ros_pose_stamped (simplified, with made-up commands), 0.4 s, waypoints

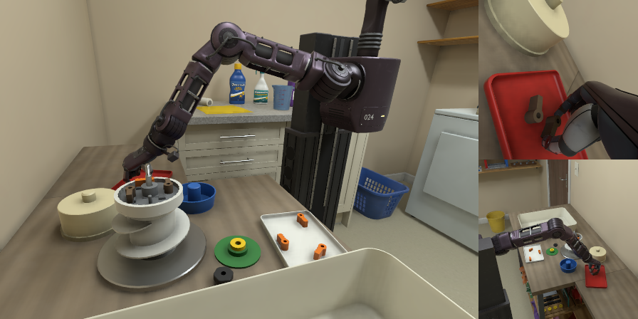R -61 -699 822, -29 1 -96, -4 -100 0, 18, tips 12 17 104, 12 58 105, 6 38 52, -8 35 47, -18 35 43. Base. Camera 645 -721 1139, -85 41 -34, 42 91 4
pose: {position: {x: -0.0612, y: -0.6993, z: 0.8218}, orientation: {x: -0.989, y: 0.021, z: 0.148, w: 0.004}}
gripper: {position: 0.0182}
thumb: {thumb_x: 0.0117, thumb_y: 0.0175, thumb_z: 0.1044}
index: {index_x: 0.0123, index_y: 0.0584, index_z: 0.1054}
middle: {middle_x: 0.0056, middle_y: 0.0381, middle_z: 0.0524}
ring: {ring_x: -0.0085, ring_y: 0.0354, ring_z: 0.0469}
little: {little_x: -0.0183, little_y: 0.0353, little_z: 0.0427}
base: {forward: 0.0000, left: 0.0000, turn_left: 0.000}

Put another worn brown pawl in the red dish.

pose: {position: {x: -0.0615, y: -0.6992, z: 0.8221}, orientation: {x: -0.989, y: 0.021, z: 0.148, w: 0.005}}
gripper: {position: 0.0252}
thumb: {thumb_x: 0.0115, thumb_y: 0.0115, thumb_z: 0.1046}
index: {index_x: 0.0121, index_y: 0.0643, index_z: 0.1057}
middle: {middle_x: 0.0056, middle_y: 0.0382, middle_z: 0.0523}
ring: {ring_x: -0.0085, ring_y: 0.0344, ring_z: 0.0469}
little: {little_x: -0.0180, little_y: 0.0353, little_z: 0.0427}
